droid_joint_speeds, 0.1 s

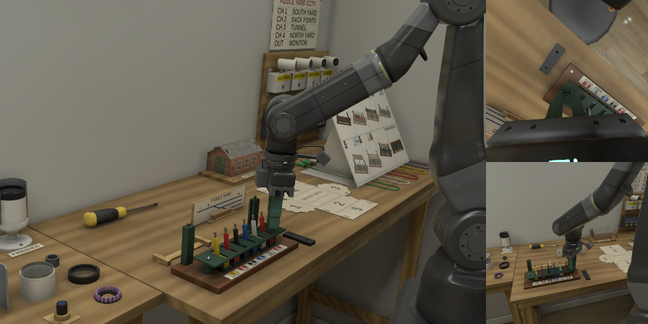R joints -18 21 104 0 54 167, 435 52 54, 1 1 -100, -50 87 0, 15. Torso joints 376. Base. Camera 104 1080 486, 36 -89 -28, -92 -39 8

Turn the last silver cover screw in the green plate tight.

[-0.02, 0.01, 0.00, -0.04, 0.01, -1.96, 0.87, 0.000, 0.000, 0.000, 0.00]
